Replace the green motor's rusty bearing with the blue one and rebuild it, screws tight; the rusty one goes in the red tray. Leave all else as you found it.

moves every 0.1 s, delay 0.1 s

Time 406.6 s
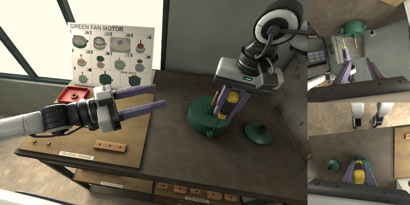C549 R555591317500600501414500550029e612525268 L506576324594506535465500594060e375562270 E512549

R500502500500560501500
R500502500500560501500
R500502500500560500500
R500502500500560500500
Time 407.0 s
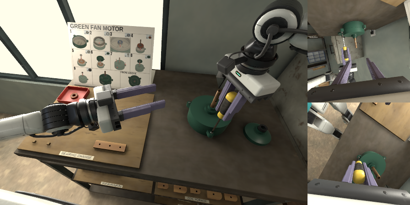C549 R556591317501600500485500599029e612523268 L506576324594506535465500594060e375562270 E512549

R500502499500560500500e500495499
R500502499500560501500
R499502500500560500500
R499502500500561500500
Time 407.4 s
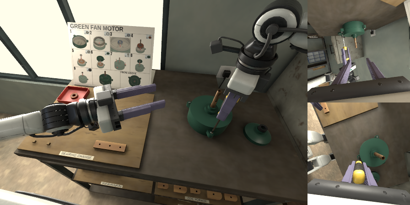C549 R556591317500600500575500566029e611521268 L506576324594506535465500594060e375562270 E512549

R499502500500561500500e500494499
R500502500501560501500
R500502500501560500500
R499502500500560500500
